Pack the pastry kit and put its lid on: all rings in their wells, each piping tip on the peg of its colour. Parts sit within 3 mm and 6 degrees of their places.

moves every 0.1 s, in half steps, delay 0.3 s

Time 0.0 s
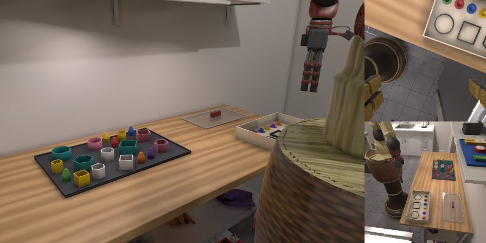C520 R605551479500600500544500590132e590410405

R500496497
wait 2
Re500508497
R502496496e499512493
Re499516490
Re499516490
Re499520490
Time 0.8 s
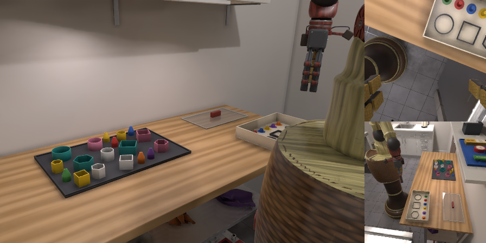C520 R605551480500600500544500590132e589410404

Re498522489
Re498524486
Re498524486
Re496524487
Re498524489
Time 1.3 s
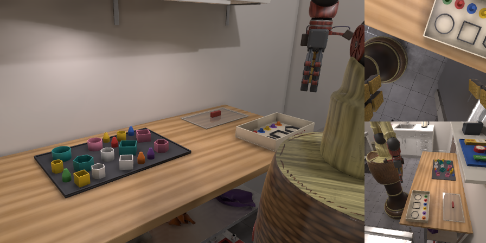C520 R605551479500600500544500590132e589415400

Re499524490
R501496499e499524490
Re499524490
Re499524490
Re497524491
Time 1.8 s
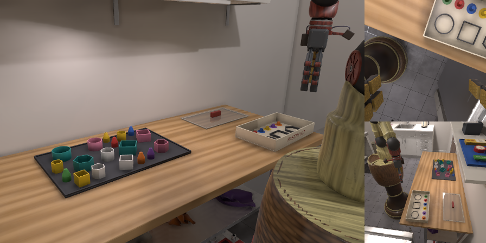C520 R605551479500600500544500590132e588421395

Re497524491
Re497524491
R502498496e499524490
Re499524490
Re499524493
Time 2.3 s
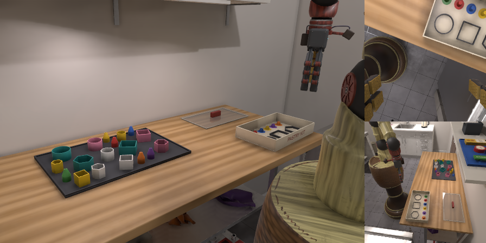C520 R605551479500600500544500590132e587427392

Re499524493
Re499524493
R501498499e499524493
Re499524493
R500498497e499524493
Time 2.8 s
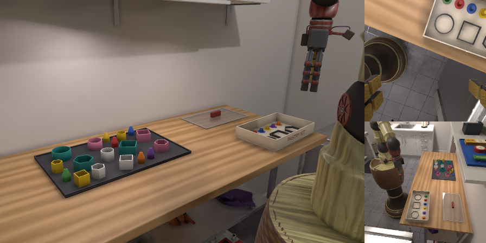C520 R605551479500600500544500590132e586433388

Re499524493
Re499520496
Re500512500
Re501506501
hold
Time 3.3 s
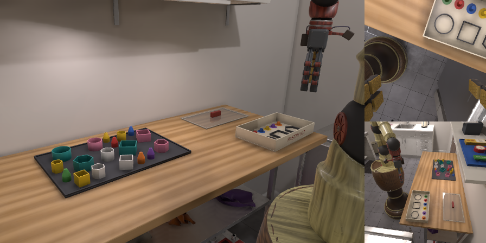C520 R605551479500600500544500590132e586439385

hold
R499498496500500500460
R482500492500500500460
R459502489500500500460
R434506485
R416508480501502501500
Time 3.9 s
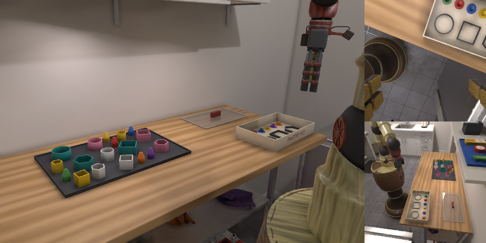C520 R605551479500600500544500590132e585441385

R403508478501502501460
R397510478499502501460
R395510478499502501460
R395512478500502503460
R395510478500500503460
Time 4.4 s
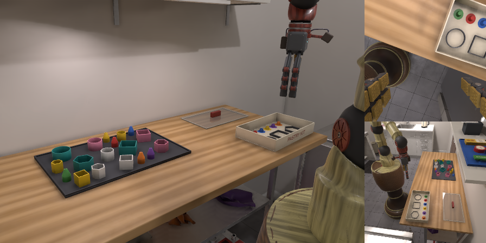C520 R585554476501600501546499589110e580440380

R396510477500500503460
R395512475500502503461
R393512477
R395512478500502503500
R395512478
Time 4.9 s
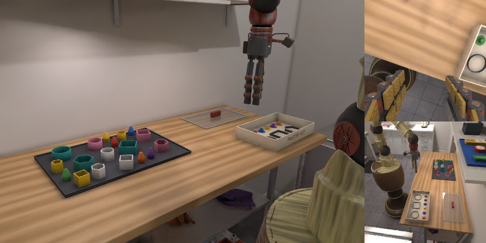C520 R556557470501600500547499588064e574440379

R395512478500502503500
R395512478
R395514478
R395514478500502503500
R393514480
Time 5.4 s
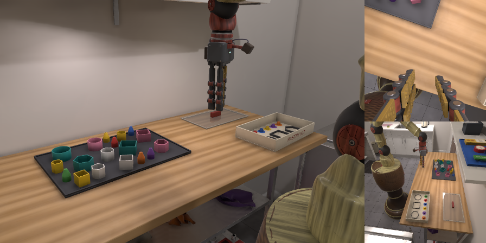C520 R527561465501600500548499587034e566442381

R393514480500502503500
R395516478
R395516478500502503500
R395516478
R395516478500502503500
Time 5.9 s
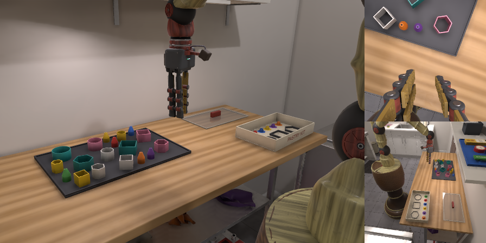C520 R497566459501600500550499587034e553446387

R396518480
R394520481
R394520481500502503500
R396522480
R396524480501502501500
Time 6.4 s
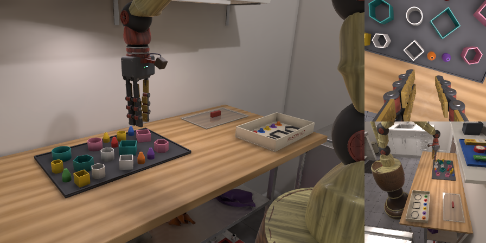C520 R468571453501600500551499586034e537453391

R396524480
R397526481500502503500
R400530484
R407532486501502504500
R417530485
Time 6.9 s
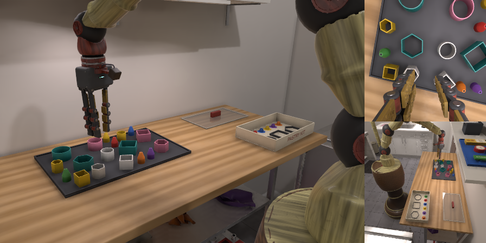C520 R439578447502600500553499585034e518464394

R434526488
R451522491500502503500
R466516496
R479512498
R492504500
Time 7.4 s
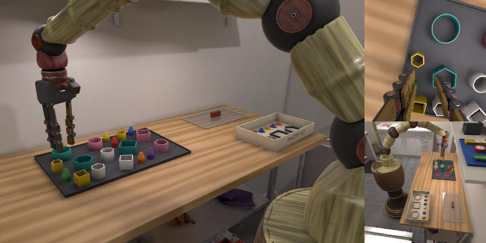C520 R415587443501600501554499584034e502479396

hold
hold
hold
hold
hold
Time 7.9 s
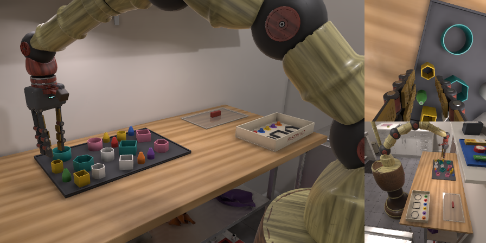C520 R409590442500600501554499584034e498484396

R504496502
R506494503
hold
hold
hold
R503508503
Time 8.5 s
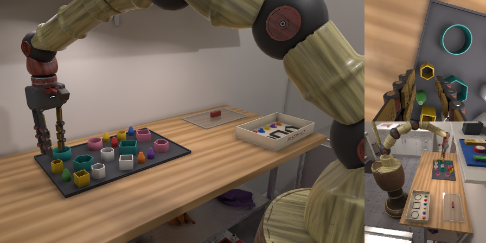C520 R409590442500600501554500584034e498484396

R503520506
R503528506
R501528504
R503530503
R503530500
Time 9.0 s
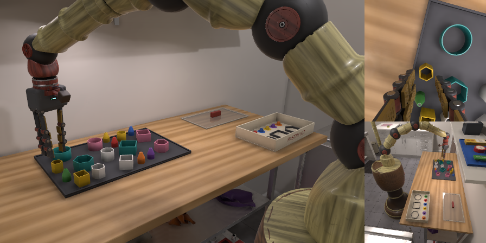C520 R409592442500600501554500584034e497485397

R504526499
R504518499500500500483
R503510500
R503504500
R503502500
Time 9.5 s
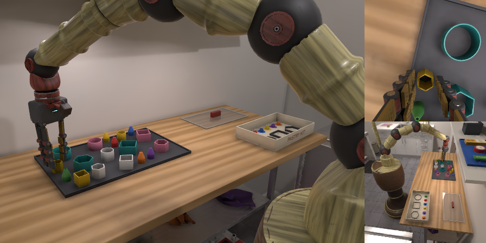C520 R409601443500600500554500584034e496489398

hold
hold
hold
hold
R503480500
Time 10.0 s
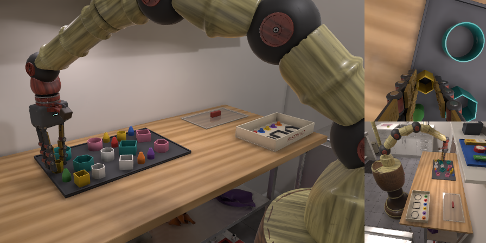C520 R409603443500600500554500584028e495490398

R504456502
R508426503
R522414506500502500500
R549422520
R577442532499504499500
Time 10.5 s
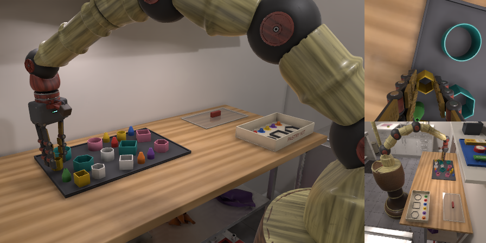C520 R409601443500600500554500584027e496488398

R593462541
R600478546499504499500
R602488547
R602494544501504499500
R602496544
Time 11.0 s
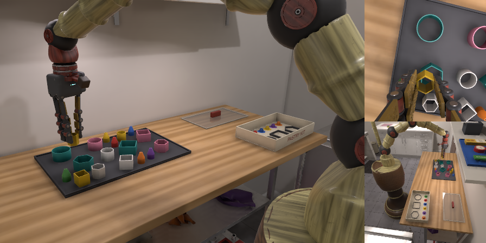C520 R424582450500600500556500583027e508474398

R603498543500502497500
R602496544499504499500
R600498543
R600496543501504499500
R602496542501504499500
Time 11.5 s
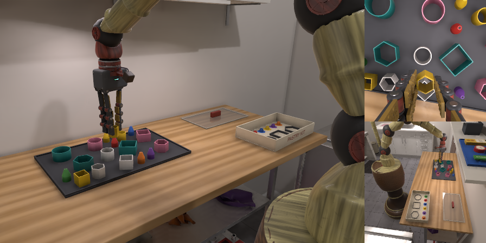C520 R448581461499600501559500581027e524464401

R600496543501504499500
R600496543
R600496543500504497500
R599496541
R599498541501504499500
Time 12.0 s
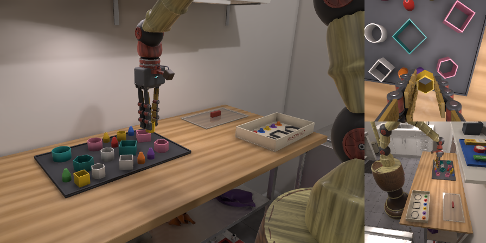C520 R479581475499600500562500579027e538459405

R599498541
R599496541501504499500
R599494541
R602496542500504497500
R600496543
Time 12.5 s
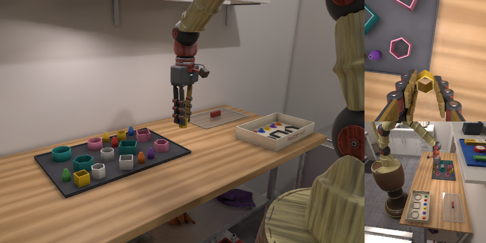C520 R506582488499600500564500577027e550457409

R599496541501504499500
R599496541
R599496541501504499500
R599496541
R599498541501504499500
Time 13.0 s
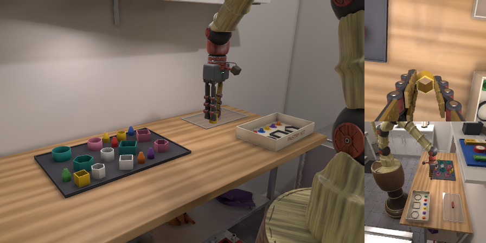C520 R533581500500600500567500575027e561458414

R600496543
R600496543501504499500
R599496544
R599498541500504500500
R599498541
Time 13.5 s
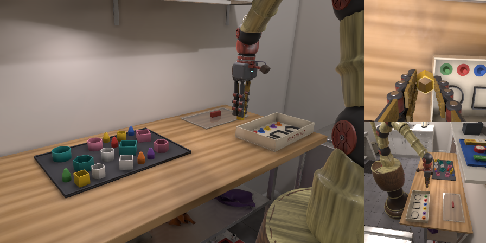C520 R558582511500600500569500572027e572461421

R599498541501504499500
R599500541
R599502541501502499500
R599506541501504499500
R592512537
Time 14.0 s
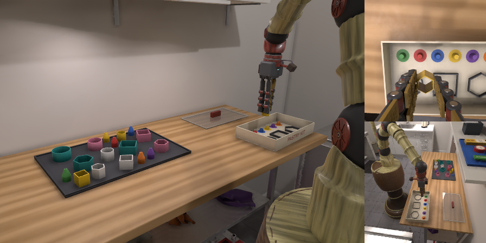C520 R588582526499600500571501570027e584467430

R581514534501502499500
R566516526501502499500
R550514519501502499500
R535514511
R520510506501502499500
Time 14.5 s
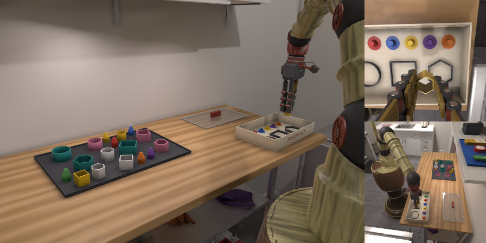C520 R614585537499600499573501568027e596479440

R510504502
R503498497501500499500
R500496497
hold
hold
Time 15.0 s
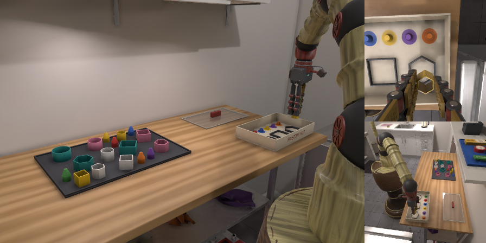C520 R622589541500600500574500567027e600485444

hold
R500496494
R499494493
hold
hold
hold
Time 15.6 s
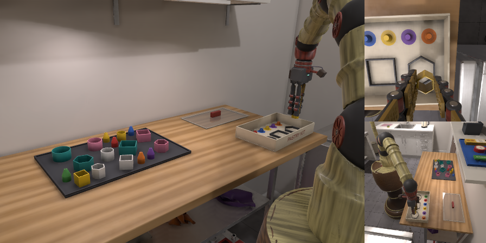C520 R622589541500600500574500567027e600484443

R497518491
R495538486
R496544490
R499536496
R502534496
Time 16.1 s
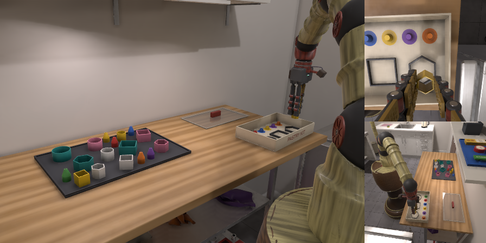C520 R622590540500600500574500567027e600484443

R502528496
R502518496
R500510497
hold
hold
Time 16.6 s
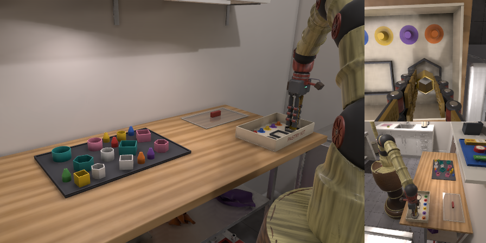C520 R621601539500600500574500567027e600488445

hold
hold
R502498496500500500510
R502498496500500500505
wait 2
R500496497
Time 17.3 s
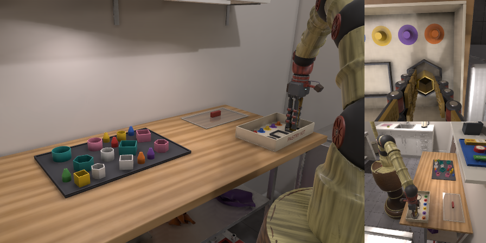C520 R621603539501600500574499567027e600489446

hold
R500484497
R500466497
R490446495
R471434492
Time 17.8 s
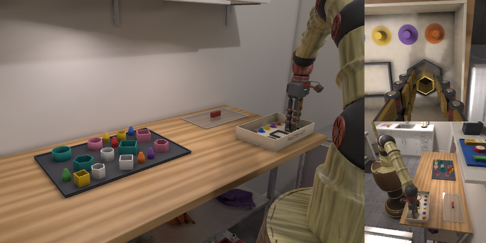C520 R621603539501600500574500567032e600489446

R442438488501502501508
R414458482
R399478477
R393488477
R393492477499502501500
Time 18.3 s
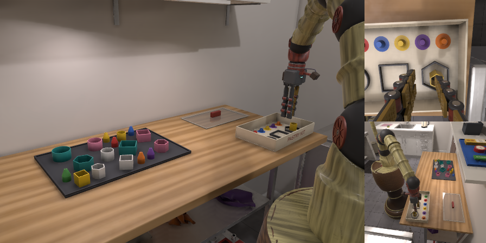C520 R612590537500600501575499566032e596481441

R395494478
R396496477
R395498475
R393496477500502500500
R393494477
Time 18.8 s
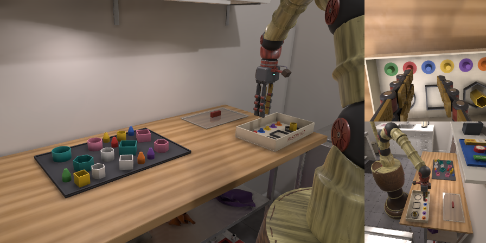C520 R582588532500600501575499566040e582474436

R395496478
R395496478
R395496478
R393496477
R393496477500502503500
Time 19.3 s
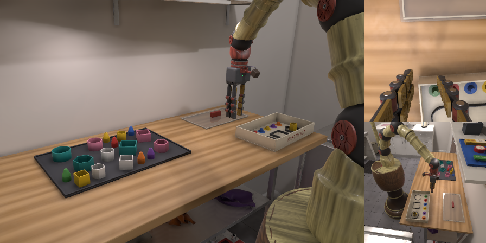C520 R553588526501600501576499565040e568471433

R395496478
R395496478
R393496477
R393496477
R395496478500502500500
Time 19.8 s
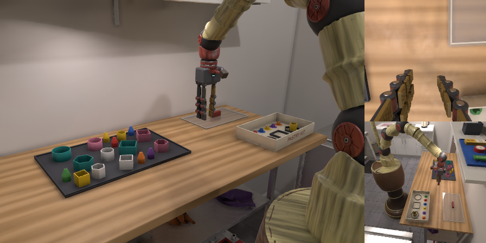C520 R523588520500600500577499564040e555472431

R396496477
R396498477
R395496478500500503500
R395498478500502503500
R395502478
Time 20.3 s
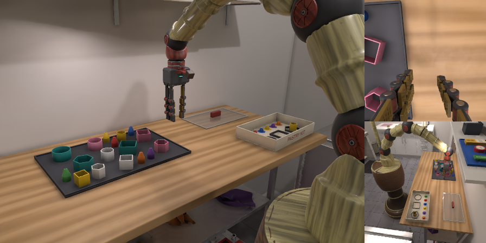C520 R494588515501600500577499564040e540476429

R393504477
R399508477
R407512480
R424516483
R440516485501502501500
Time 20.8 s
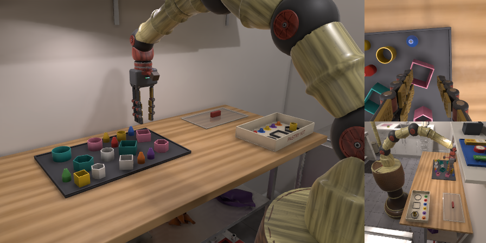C520 R464589509501600500578500563040e525485429

R458514487
R472510491
R487506495
R496502496
hold
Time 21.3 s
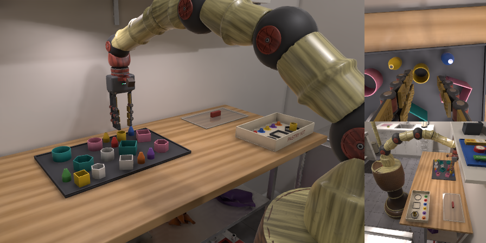C520 R446594506501600500578499562040e514496429

hold
hold
R502506496
R500516494
R502524493
R502526496
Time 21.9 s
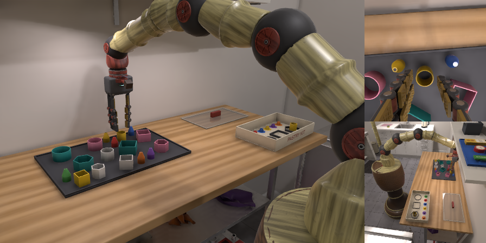C520 R445595505500600500578500562040e513497429

R503520497
R503512497501498501482
R502504496
R502502496500500500500
hold
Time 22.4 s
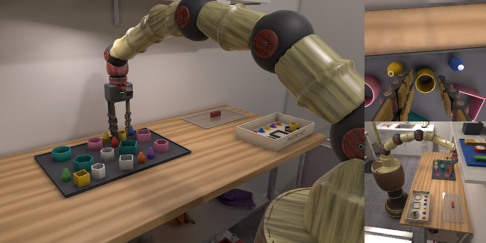C520 R445602505500600500578500562040e512500430

hold
hold
hold
hold
hold
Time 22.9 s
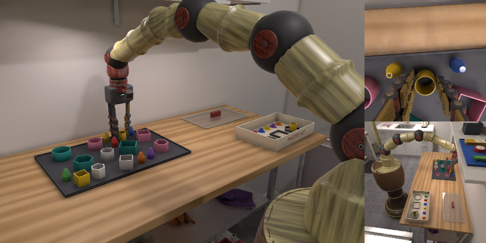C520 R445604505500600500578500563036e512501430

R502476496
R503452497
R511426498
R527416497
R558428498
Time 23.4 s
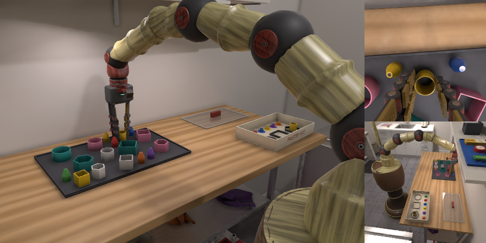C520 R445603505500600500578500563032e512500429

R591450497
R608472498
R612482499
R612492499
R609494499
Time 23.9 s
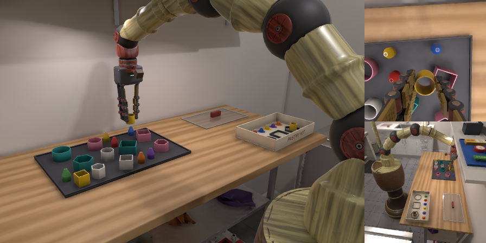C520 R457585505500600501578500563032e521484426

R610496498
R612496497
R612496499
R612496499
R612496499
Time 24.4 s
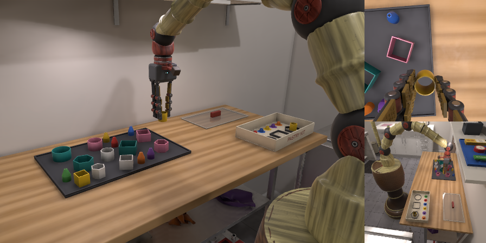C520 R487583506499600500578500563032e538471423

R612496499
R612494499
R610496498
R610496498
R612496499
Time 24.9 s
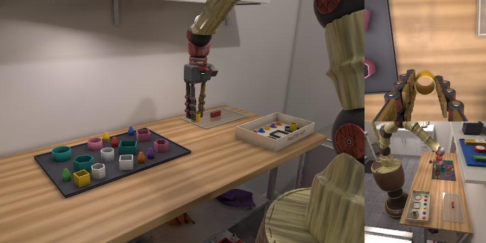C520 R515584507499600500578500563032e553464420

R612498499
R610500498
R609504499
R609506499
R602510498
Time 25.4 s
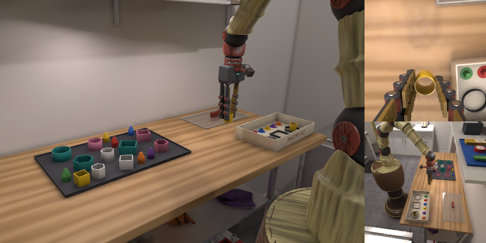C520 R546583507499600500578500563032e567460419

R592512499
R574516500
R557516499
R537514498
R523510498
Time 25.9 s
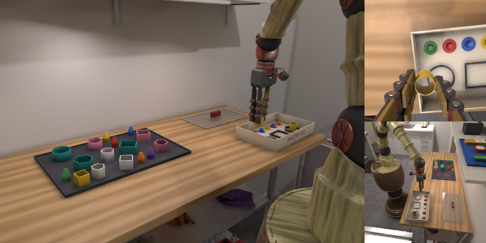C520 R577587508499600500578500563032e579460419

R511504498
hold
hold
hold
R500512497
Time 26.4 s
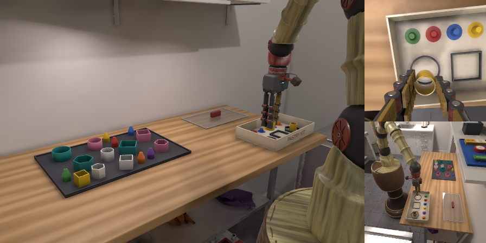C520 R586591508500600500578500563032e582462421

R500526497
R500534497
R500534497
R502534496
R502528496
R500518497
